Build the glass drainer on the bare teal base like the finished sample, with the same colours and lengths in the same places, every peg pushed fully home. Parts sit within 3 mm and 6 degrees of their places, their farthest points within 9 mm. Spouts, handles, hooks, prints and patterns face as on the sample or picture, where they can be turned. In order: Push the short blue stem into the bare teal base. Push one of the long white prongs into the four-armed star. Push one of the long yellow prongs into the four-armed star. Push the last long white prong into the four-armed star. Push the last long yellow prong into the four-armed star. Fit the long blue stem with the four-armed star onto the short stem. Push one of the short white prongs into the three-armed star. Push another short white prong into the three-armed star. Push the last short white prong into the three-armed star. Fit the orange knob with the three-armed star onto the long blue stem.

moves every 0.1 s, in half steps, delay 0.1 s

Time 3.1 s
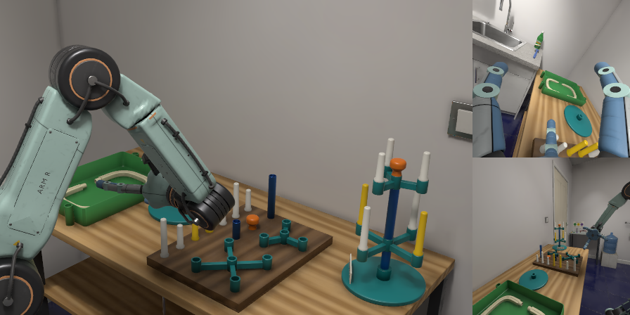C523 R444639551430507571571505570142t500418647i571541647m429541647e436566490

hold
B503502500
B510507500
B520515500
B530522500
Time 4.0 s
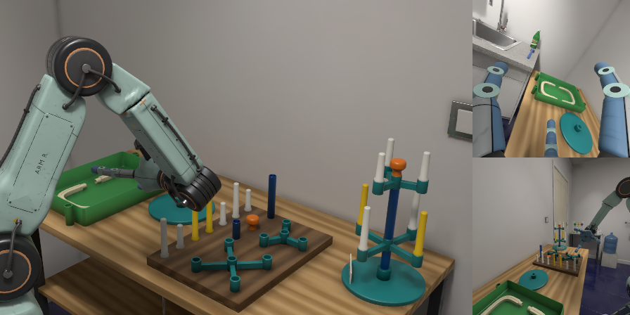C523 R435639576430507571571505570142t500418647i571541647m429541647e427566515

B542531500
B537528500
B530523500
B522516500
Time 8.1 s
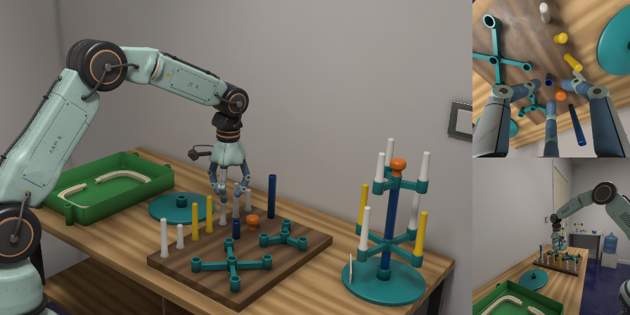C523 R496672593499600500523500597039t500472647i524514647m476514647e429576550

hold
hold
R500500500
R502506501t500506500i496497500m504497500
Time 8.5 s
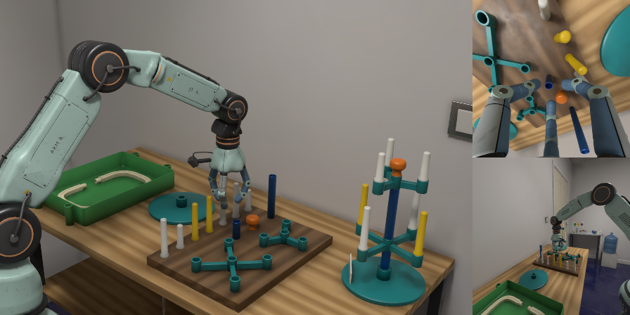C523 R496674593500600500523500597039t500472647i524514647m476514647e429576550

R514534503
R526562503501498498500t500506500i496497500m504497500
R528572504t500506500i496498500m504498500
R520566502t500506500i496498500m504498500
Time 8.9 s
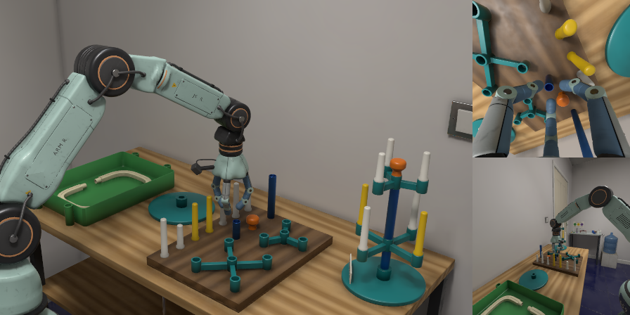C523 R500683593500600500522500597029t500479647i520511647m480511647e434582553

R512558502t500506500i496498500m505498500
R506546501t500506500i495498500m505498500
R504532500t500506500i496498500m505497500
R502520501t500502499i499499499m501499499
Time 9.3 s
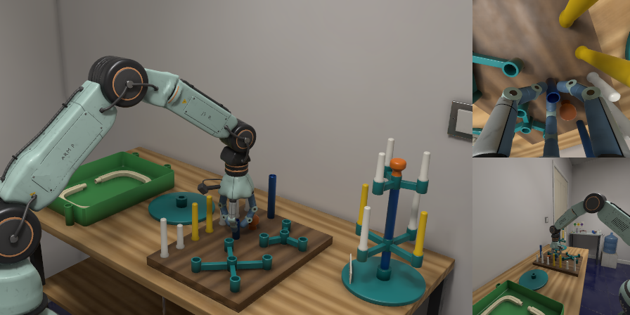C523 R502694593500600500522500598019t500485647i516509647m484510647e438587555

Rt500511494i487492492m513492492
R500504500t500520487i475486483m524486483
R500502500t500526483i468482476m531482476
Ri469483477m530483477
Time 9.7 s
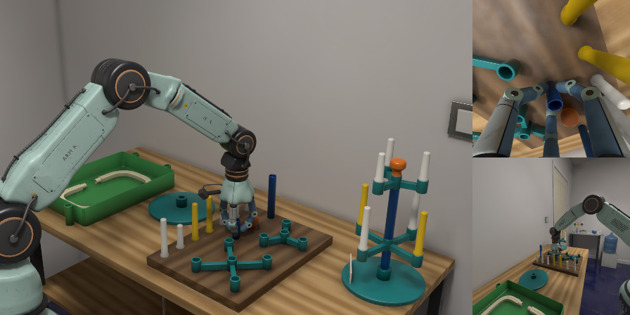C523 R502696593500600500522499598015t500487646i515508646m486508646e439587555

R501496503t500524485
R501480503
R499458502500502500500
R493432508
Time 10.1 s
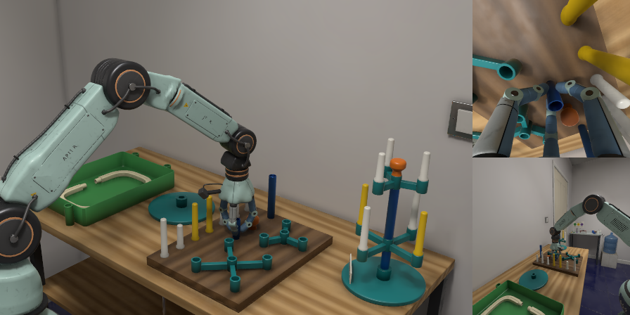C523 R502693594500600500522500597014t500487646i514509646m486508646e437585555

R485416519
R471418541
R455428560
R445448575501500503500
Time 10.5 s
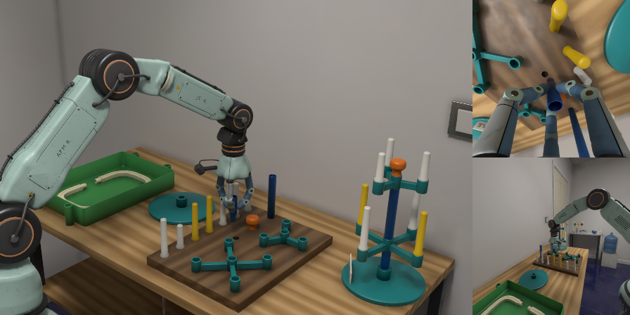C523 R498677600501600500523499597014t500488646i514509646m486508646e430580554

R439462581
R437476586
R436484588
R436496588
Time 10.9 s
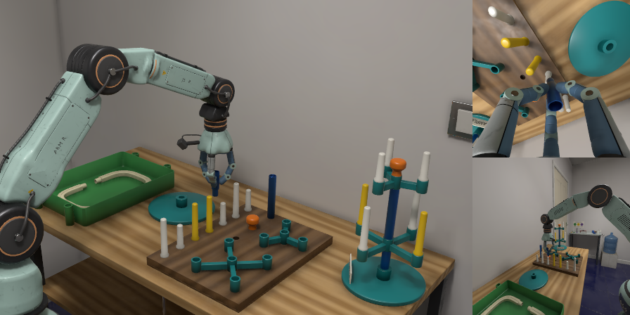C523 R485669618500600501523500597014t500488646i514509646m486508646e425581560

R436506588
R437518584
R439530581
R448544569
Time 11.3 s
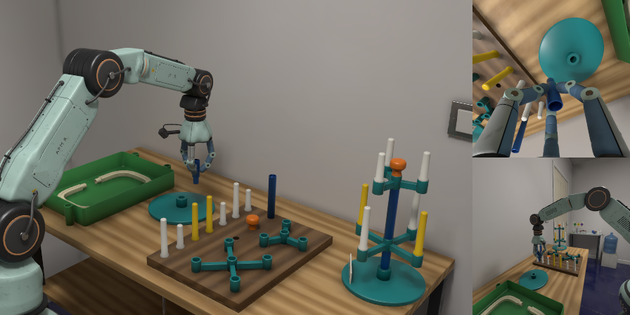C523 R471671637500600500523500597014t500488646i514509646m486508646e421587570

R459556557
R476554535
R491542513
R496522503
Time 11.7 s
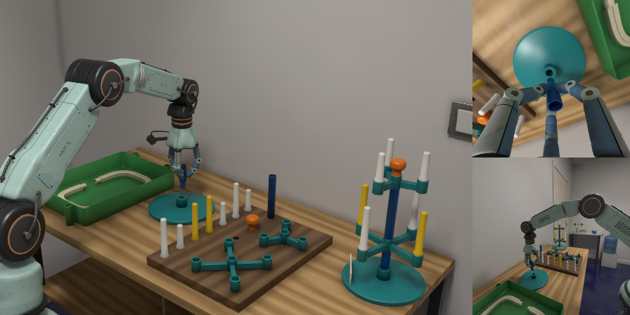C523 R463682647500600500523500597014t500488646i514509646m486508646e421593576

R500506500
hold
hold
Ri470482477m531484477
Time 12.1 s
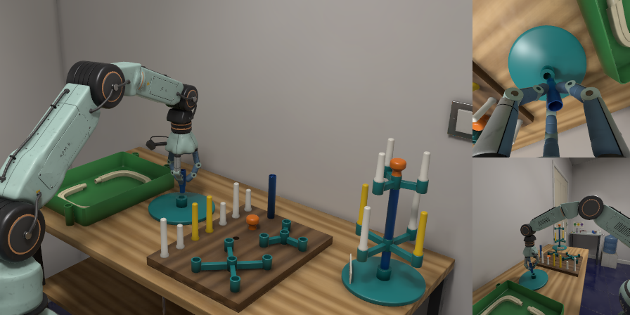C523 R463684647499600501523499597014t500488646i514509646m486508646e421593576

hold
R497504494507500499500
R494510483519500499500
R494508478520500497500
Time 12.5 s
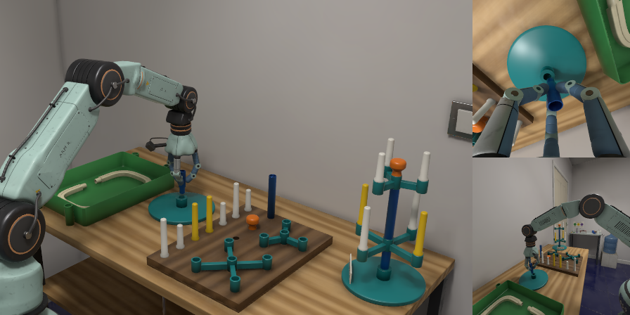C523 R463685646500600507523493597014t500488646i515508646m486509646e420589573

R499504486510500499500
hold
hold
hold
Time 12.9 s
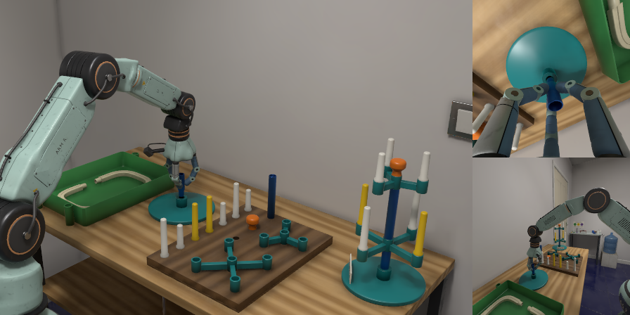C523 R462686644500599512523489597014t500488646i515508646m486509646e419587571

hold
R499502502
R499506502
R499510502
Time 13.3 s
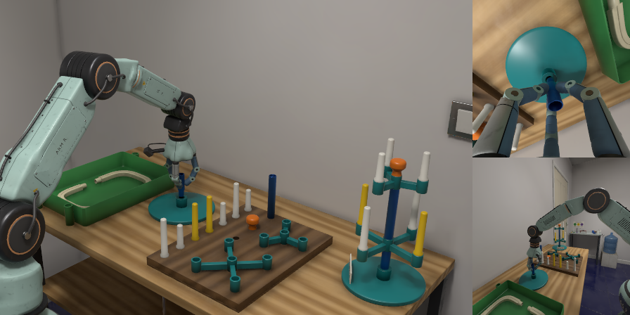C523 R462686645500599511523489597014t500488646i515508646m486509646e419587571

R500512500
R500512500
R500514500
R500518500
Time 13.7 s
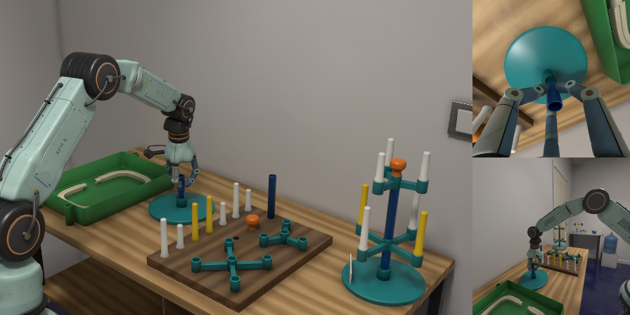C523 R462687645501599512523488597014t500488646i514508645m486509645e419587571

R500522500499500502500
R498526499
R497530501t500524485m530482478
R497534501
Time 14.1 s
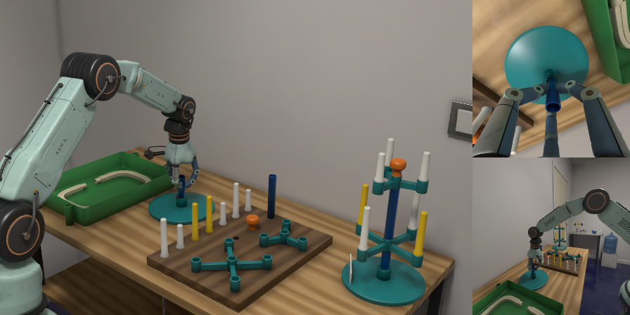C523 R463688644500599513523487597014t500487646i514508644m486508645e420587571

R497538501i471484480
R498500504
R499490506500500500500
Ri472485479m534485475
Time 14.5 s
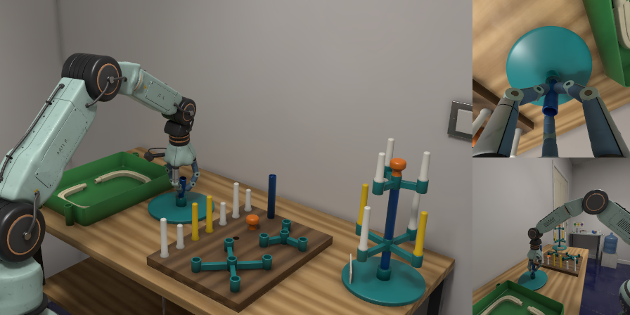C523 R462689645500599512523488597013t500489645i512506644m482505647e419587571

R499498497
hold
hold
R499492497497500501500
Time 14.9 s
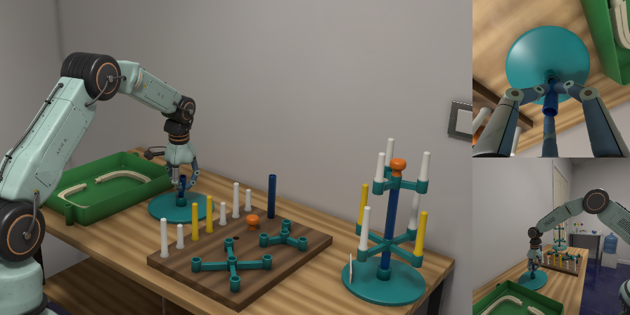C523 R462688645500599513523488597013t500489645i513506644m482505646e419587571

R499486497
R500488500
hold
hold
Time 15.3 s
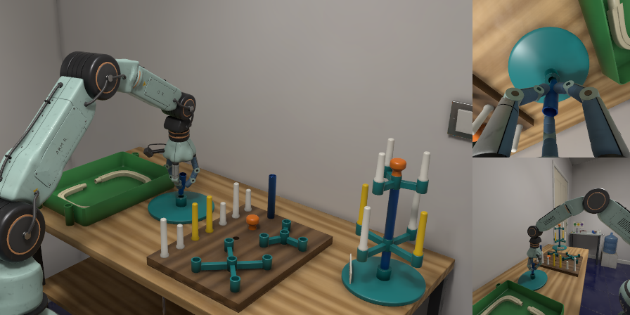C523 R462686644500599512523489597013t500489645i513506644m482505646e419587571

hold
R495502504490500492500
R493504508480500487500
R491504511475500484500
R494502511477500483500
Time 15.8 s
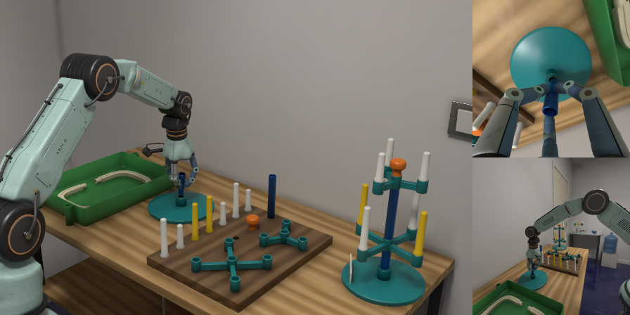C523 R461687645506600502522497597013t500489645i513506644m482505646e417591575

R497502505485500490500t500522486m534486475
hold
R498500499498500499500
hold
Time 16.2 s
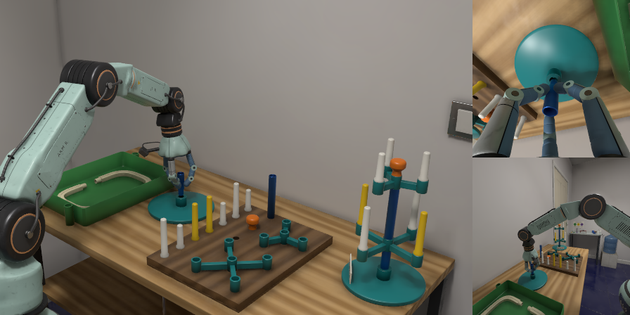C523 R461687646512599493522504597013t500489645i513506644m482505646e416593578

hold
R502500501
R502502501
R502506501
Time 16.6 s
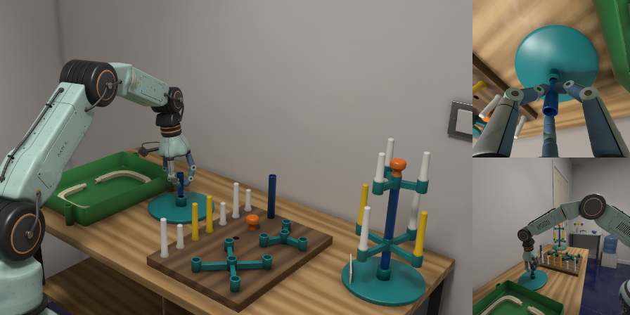C523 R461687646512599493522504597013t500489645i513506644m482505646e416593578

R500508500
R500510500
R500512500
R500512500
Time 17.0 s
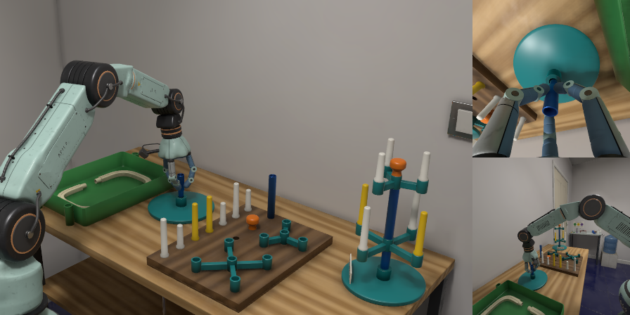C523 R461689646512599493522504597013t500489645i513506644m482505646e417594579

R500512500
R500500500
hold
hold
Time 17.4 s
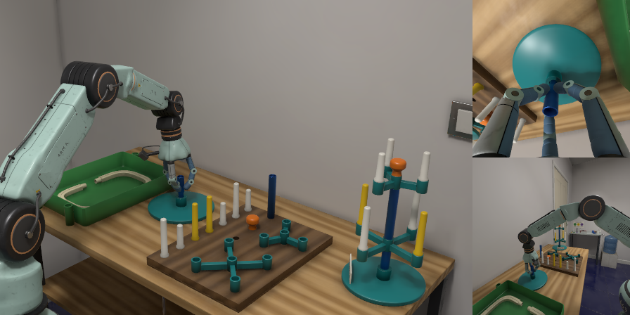C523 R461690646512599493522504597013t500489645i513506644m482505646e417594579

Rt499521487i471486478m535486475
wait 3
R500504500
R500508500
R499514502
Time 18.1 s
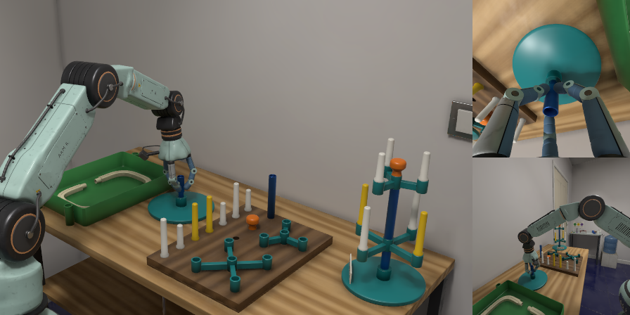C523 R461690646513599493522504597013t500489645i513506644m482505646e417594579

R499518502
R499520502501500503500
R498522499
R498524499
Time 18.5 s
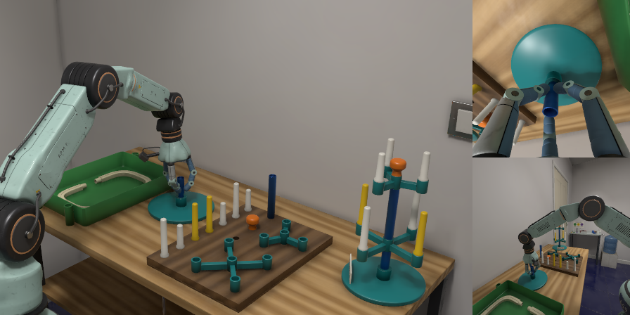C523 R461692646512599493522504597013t500488645i512506644m482505646e417595579

R499524502
R499524502
R499524502
R499524502
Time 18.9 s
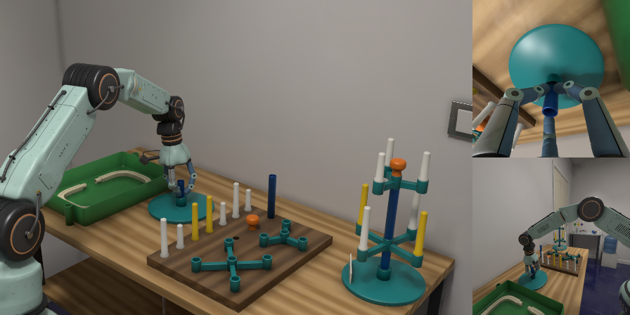C523 R461694646512599493522504597013t500488645i512506644m482505646e417596580

R499526502t500523485i473485480m534486476
R499530502
R501502503500500500500
hold
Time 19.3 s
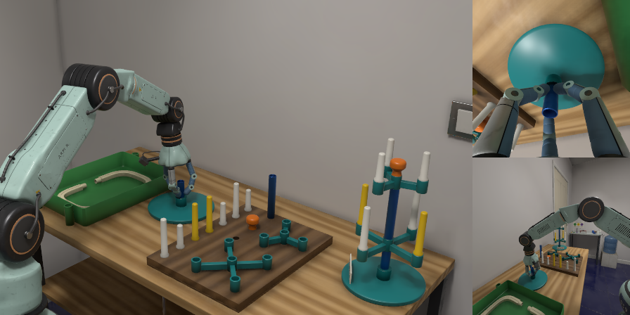C523 R461694646512599494522503597013t500489645i512506644m482505646e417596579

hold
hold
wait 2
R499504502t500522487i474486481m532486478
R499504502499500502500t500511495i486493493m517493492
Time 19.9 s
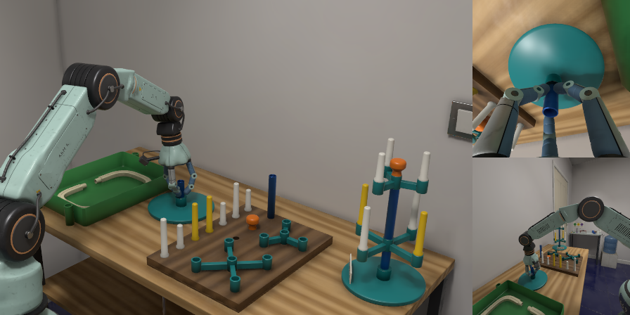C523 R461694646512599494522503597013t500489645i512506644m482505646e417595579

R499502502t500499500i500500501m501500500
R499500502t500498500i502501500m498501500
R499498502t500496500i504502500m497502500
R500484500t500492500i506504500m497505499
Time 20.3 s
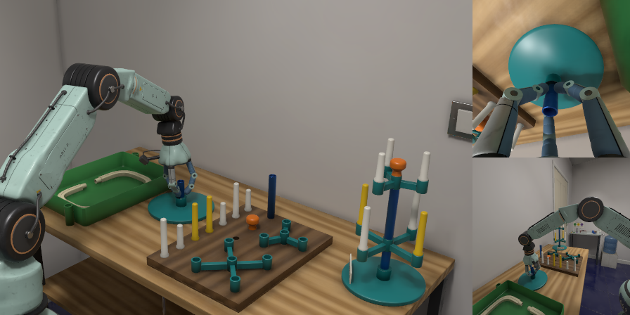C523 R461694646512599493522504597018t500486646i514507645m479506647e417596580

R500464500t500490500i507505501m497506499
R504442497t500493501i504504502m500505500
R510428494502498501500
R528422486503498504500i501501501m502501501
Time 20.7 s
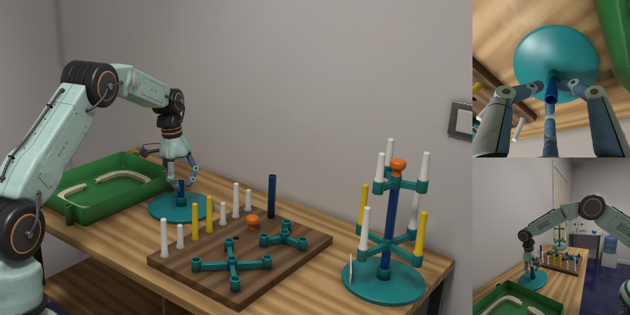C523 R462684646511599494522504597032t500476646i520511646m477511646e416591576

R548428474502498505500
R567438466502498505500m501500500
R577454460503498506500
R581468458503498506500
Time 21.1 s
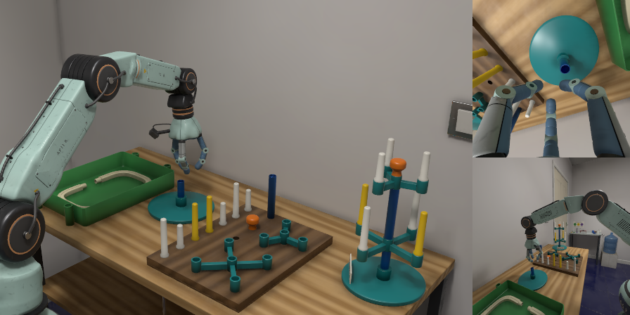C523 R473670640508600496520503598032t500476647i520512646m479512647e422588571

R584478455503498506500
R586488456503500506500
R584498455502500505500
R577506460502498505500
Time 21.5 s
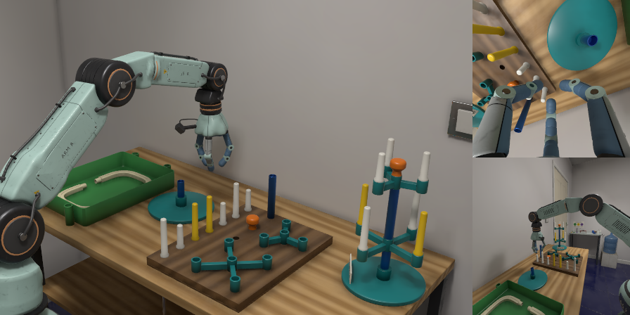C523 R491665630503600499520501598032t500476647i521512646m479512647e432592567

R561514468503498504500
R538520480
R519520490500500500500
R506514497
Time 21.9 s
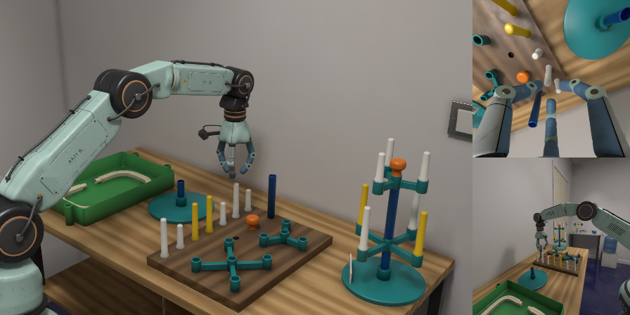C523 R502668624500600500519500598032t500476647i521512646m479512647e438596566

R503506499500500500500
hold
hold
R498520499t500505500i496498500m504498500
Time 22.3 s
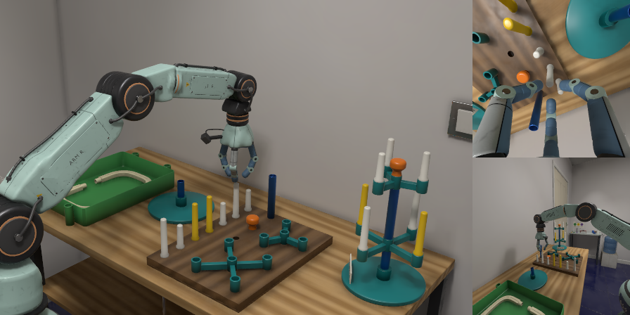C523 R503670624500600500519500598032t500476647i521512646m479512647e439597566

R496538498
R498542499t500505500i496498500m504498500
R499538497t500505500i496497500m505498500
R500528500t500505500i496497500m504498500
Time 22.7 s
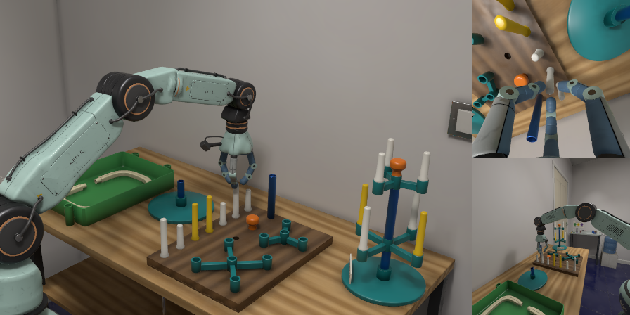C523 R502677624500600500519500598023t500481647i517510647m483510647e439598567

R500516500t500505500i496497500m504497500
R500506500t500505500i496498500m504497500
Rt500505500i496498500m505497500
Rt500501499i499500499m501499499
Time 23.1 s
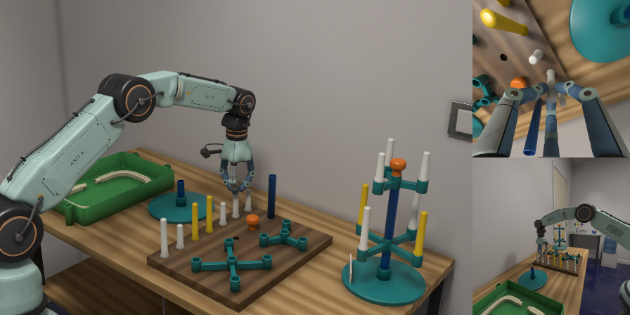C523 R502680624500600500519500598013t500487647i513507647m487508647e439598567

Rt500510494i487492492m513492492
R500498500502500501500t500519488i476486482m524486482
R500482500t500525484i469482475m531482475
R502464496i470483476
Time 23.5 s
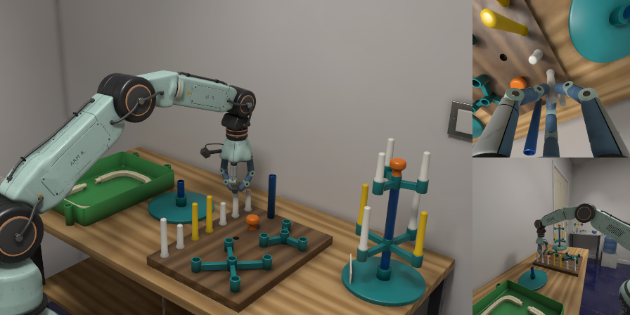C523 R502679624499600501519499598009t500489645i511506645m488507646e439598567

R504446489501500498500t500523485
R507438474m530483476
R516440447
R523450421499500502500
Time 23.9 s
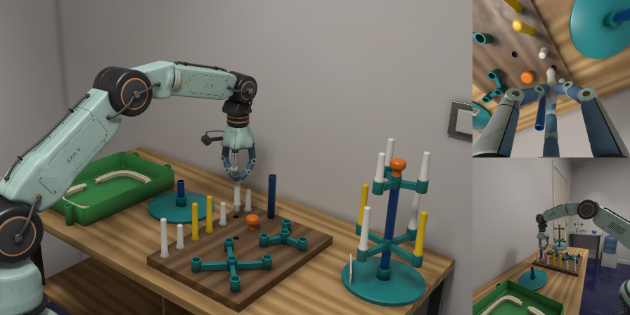C523 R504666618500600501518499598009t500489645i511506645m488506646e437591562

R527462405
R530472400499500502500
R530482400499500502500
R530490400499500502500
